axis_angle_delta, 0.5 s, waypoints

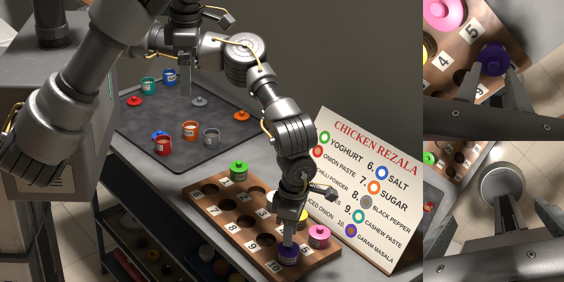R 316 24 498, 0 0 -100, 0 -100 0, 110. L 551 -27 106, 0 0 -100, -31 -95 0, 34. Base. Camera 418 -1132 1110, -4 83 -56, 100 4 0

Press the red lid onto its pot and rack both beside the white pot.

right position: 0.0 0.0 0.0
left position: 0.0 0.0 -0.1; rotation: 0.27 0.94 0.19 0.1
base: 0.0 0.0 -1.3
